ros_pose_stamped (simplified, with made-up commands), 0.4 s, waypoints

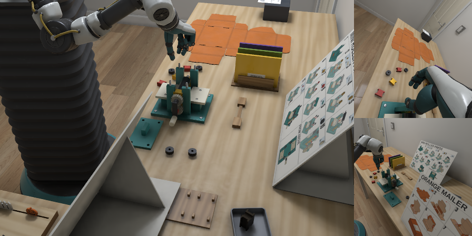R 500 -254 141, -1 1 -100, 58 82 0, 29, tips 15 24 124, 23 69 126, 6 69 125, -10 40 66, -21 39 60. Base. Camera 522 -1341 720, -2 79 -61, 100 1 -1
pose: {position: {x: 0.5003, y: -0.2535, z: 0.1408}, orientation: {x: -0.304, y: -0.953, z: -0.003, w: 0.004}}
gripper: {position: 0.0294}
thumb: {thumb_x: 0.0151, thumb_y: 0.0245, thumb_z: 0.1243}
index: {index_x: 0.0232, index_y: 0.0687, index_z: 0.1258}
middle: {middle_x: 0.0059, middle_y: 0.0691, middle_z: 0.1254}
ring: {ring_x: -0.0098, ring_y: 0.0403, ring_z: 0.0657}
little: {little_x: -0.0214, little_y: 0.0393, little_z: 0.0599}
base: {forward: 0.0000, left: 0.0000, turn_left: 0.000}

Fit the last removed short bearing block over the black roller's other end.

pose: {position: {x: 0.4975, y: -0.1846, z: 0.0441}, orientation: {x: -0.383, y: -0.924, z: -0.002, w: 0.001}}
gripper: {position: 0.0297}
thumb: {thumb_x: 0.0152, thumb_y: 0.0245, thumb_z: 0.1243}
middle: {middle_x: 0.0059, middle_y: 0.0695, middle_z: 0.1255}
ring: {ring_x: -0.0099, ring_y: 0.0404, ring_z: 0.0655}
little: {little_x: -0.0210, little_y: 0.0394, little_z: 0.0592}
base: {forward: 0.0001, left: -0.0002, turn_left: 0.000}
